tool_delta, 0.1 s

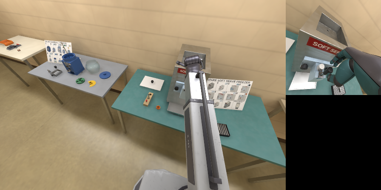R 338 532 624, 1 100 2, 73 -2 69, 30, tips 15 25 122, 24 70 123, 6 70 123, -8 32 79, -18 32 70. Base. Head 21 48. Camera 961, 0 75 66, 100 0 0

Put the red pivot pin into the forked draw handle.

R515489467500500497501t500500500i500500500m500500500r500499499l500500500 B500500500
